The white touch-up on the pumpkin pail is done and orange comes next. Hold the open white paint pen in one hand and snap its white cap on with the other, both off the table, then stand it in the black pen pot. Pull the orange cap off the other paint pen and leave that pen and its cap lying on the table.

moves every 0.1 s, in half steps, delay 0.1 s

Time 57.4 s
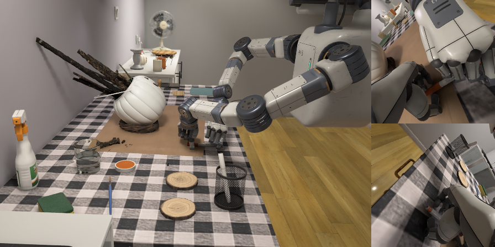C520 R534633539482598497498496400014t517526606i517568608m507544574r490540566l479539560e565547613 L509634538500600503500503400014t517473606i517432608m506457574r490460566l479461560e549574465

hold
R501500502t500500501 L500498500t500501501
R501494502t500504501i500495500 L500492500i501505500
R500492500t500504500 L498490501
Ri501495500 Li500505500
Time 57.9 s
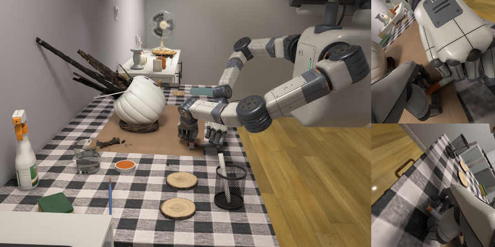C520 R534632539483598497499497400010t517529607i518564608m507544574r490540566l479539560e566547613 L509633539500600503499503400013t517474606i518436608m506457574r490460566l479461560e549573464

Rt500503500i500495500 Li500505500
Ri500495500 Li500505500
Rt500502500i500495500 Li501505500
Rt501502500i501495500 Li501505500
Rt500503500i500495500 Li501505500
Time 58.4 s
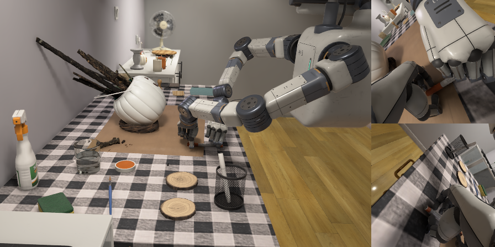C520 R534632539482598497499496400003t517533606i518558608m507544574r490540566l479539560e566547613 L509633539500600503499503400009t517474606i519442608m506457574r490460566l479461560e549573464

Rt500503500i501495500 Li500505500
Rt500499499i500499499 Li500505499
Rt501502498i501497497r500500499l500500499 Lt500498500i500501499m500500499
Rt501504497i501495496m500500497r500500497l500500497 Lt500495499i500502498m500500497r500500498l500500498
Rt501506497i501494496l501500497 Lt501492498i501505497r500500497l501500497
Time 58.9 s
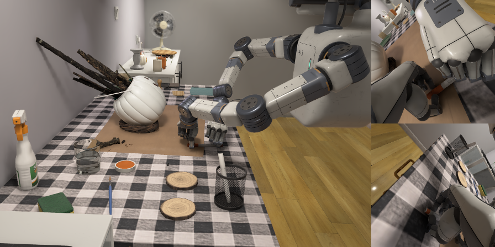C520 R534632539482598497499496400002t518533606i519556608m507544574r490540566l479539559e566547613 L509633539500600503499503400006t517473606i519447608m506457574r490460566l479461560e549573464

Ri501494497m500500497r500500497 Li501505498m500500497
Rt500506497i501493496m500500497r500500497l501501497 Li502507497m500500497r500500497l501499497
Rm500500497 Lm500500497r500500497
Rm500500497r500500497 Lt500496497m500500497l500500498
Rm500500497r500500497l500500498 Li500508495m500500497r500500497l500500498
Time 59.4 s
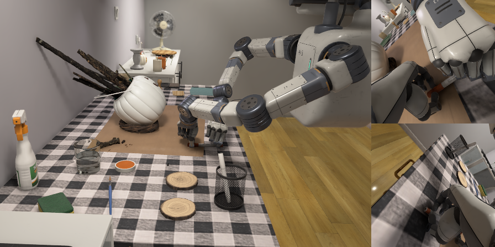C520 R534632539482598497499496400001t518534606i518557608m507544568r491540561l479540555e566547613 L509632539500600504500504400003t519469607i521445609m506456569r490460561l479460555e548573464

hold
Rt501508496i502490495m500500497r499501498l500500498 Lt499494496i500511493m500500497r500499497l500499498
R498498501t502516491i504484490m500501498l500501499 L502500499t500493495i501512492m500499498r500499499
R498496501t503524485i506477483 L502498499t500492495i501513492m500499500r499498500l500499500
R498492501t503524484i506477482m500501499r500501499l500501499 L502494499t500492494i501514490l500500501
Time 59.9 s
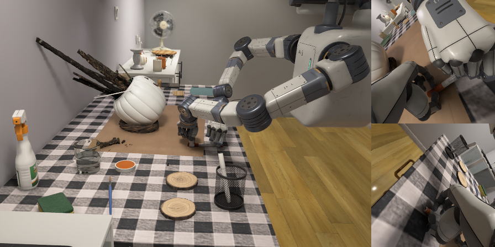C520 R534632539483598497499496400001t518534607i518556608m507544565r490541558l479540552e566547613 L509632539500600504500504400003t519468608i521445609m506456565r490459558l479459553e548573464

R500490500t503525483i506476481m500500499l500501499 L500490500t500492494m500500502
R503492501t503526482r500501498 L496492499t501491493i502515489r500500501
R504496501m500500499r500501499 L492496501
R508498499 L485498500t501490493i503516489
R510500499i506476480r500501499 L483498499t500489492i503516489
